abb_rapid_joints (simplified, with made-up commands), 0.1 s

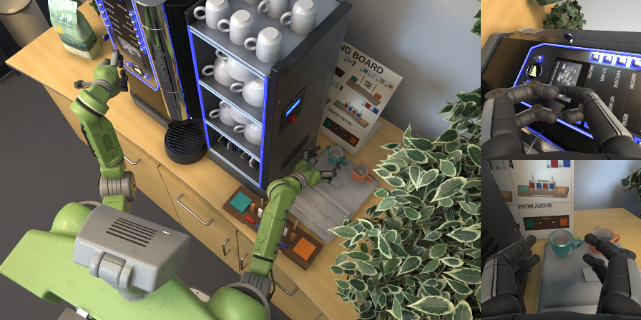R joints -11 8 17 80 128 53 -65, 731 -184 97, 89 -28 -35, -29 -96 0, 75, tips 19 -46 147, 18 45 147, -18 46 147, -18 -45 147. L joints 34 20 47 101 143 130 -45, 559 472 431, 83 36 -43, 36 24 90, 0, tips 0 0 147, 18 -11 108, -18 -11 108, -18 11 108. Torso joints 705. Base. Camera -19 -275 1493, 39 23 -89, 47 -88 -2
T_ROB_R: MoveAbsJ [-10.9,8.3,17.2,80.3,128.0,53.2,-65.0], v10, fine, tool0;
T_ROB_R: g_MoveTo 75.2;
T_ROB_R: Set_thumb [18.7,-45.7,147.1];
T_ROB_R: Set_index [18.4,45.5,146.8];
T_ROB_R: Set_middle [-18.4,45.6,146.8];
T_ROB_R: Set_ring [-18.4,-44.9,146.6];
T_ROB_L: MoveAbsJ [34.2,19.7,46.9,101.3,142.8,130.0,-44.7], v10, fine, tool0;
T_ROB_L: g_MoveTo 0.0;
T_ROB_L: Set_thumb [-0.1,-0.1,146.6];
T_ROB_L: Set_index [18.4,-11.4,108.3];
T_ROB_L: Set_middle [-18.4,-11.4,108.1];
T_ROB_L: Set_ring [-18.4,11.4,108.1];
Set_torso [705.4];
Set_base [0.0,0.0,0.0];

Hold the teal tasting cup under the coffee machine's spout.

T_ROB_R: g_MoveTo 75.0;
T_ROB_R: Set_thumb [18.7,-45.5,147.1];
T_ROB_R: Set_index [18.4,45.4,146.9];
T_ROB_R: Set_middle [-18.4,45.5,146.8];
T_ROB_R: Set_ring [-18.4,-45.3,146.6];
T_ROB_L: MoveAbsJ [34.0,26.1,52.6,93.5,138.3,135.9,-52.8], v400, fine, tool0;
T_ROB_L: Set_thumb [-0.1,-0.1,146.5];
T_ROB_L: Set_index [18.4,-12.0,108.9];
T_ROB_L: Set_middle [-18.4,-11.7,108.2];
T_ROB_L: Set_ring [-18.4,11.6,108.2];
Set_base [-0.1,0.0,0.0];
